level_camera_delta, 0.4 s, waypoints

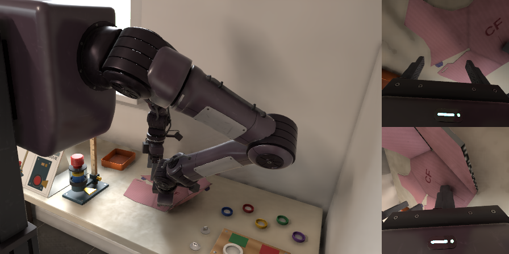R -28 625 865, 1 83 57, -4 56 -82, 0. L -97 599 997, -7 100 -7, 25 -5 -97, 90. Base. Camera 641, 3 38 93, 100 -9 0

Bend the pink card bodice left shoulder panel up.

R504509494497500499501 L502501500500500500500 B500500500
